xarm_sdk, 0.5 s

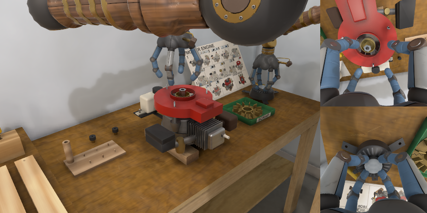R 731 -586 808, 0 0 -100, 41 91 0, 41, tips 0 -31 177, 30 0 177, 0 30 177, -31 0 177. L 627 16 1030, 1 1 -100, -67 74 0, 106, tips 0 62 179, 63 0 179, 0 -64 179, -63 0 178. Base. Camera -173 508 1373, 79 -41 -45, -48 -88 -4
right.set_servo_cartesian([731.3, -585.6, 807.7, 179.8, -0.1, 155.6])
right.set_gripper_position(180)
right.move_thumb(0.0, -31.0, 177.2)
right.move_index(30.4, -0.1, 177.2)
right.move_middle(0.3, 29.9, 177.2)
right.move_ring(-30.6, -0.2, 177.2)
left.set_servo_cartesian([627.0, 16.0, 1030.3, -180.0, 0.5, -137.8])
left.set_gripper_position(460)
left.move_thumb(0.0, 61.6, 178.5)
left.move_index(62.6, -0.3, 178.6)
left.move_middle(-0.1, -63.7, 178.7)
left.move_ring(-62.7, -0.4, 178.5)
base.move(0.0, 0.0, 0.0)

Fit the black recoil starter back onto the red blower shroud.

right.set_servo_cartesian([731.4, -585.5, 839.0, 179.9, 0.0, 155.6])
right.set_gripper_position(116)
right.move_thumb(0.0, -7.6, 163.7)
right.move_index(-3.0, -0.7, 157.0)
right.move_middle(0.3, -2.9, 157.5)
right.move_ring(1.9, 0.2, 157.0)
left.set_servo_cartesian([691.3, 127.3, 1036.2, -179.9, 0.0, -134.4])
left.set_gripper_position(273)
left.move_thumb(0.0, 39.4, 178.5)
left.move_index(40.4, -0.3, 178.6)
left.move_middle(0.0, -40.4, 178.7)
left.move_ring(-40.7, -0.4, 178.5)
base.move(-0.2, 0.0, 0.0)
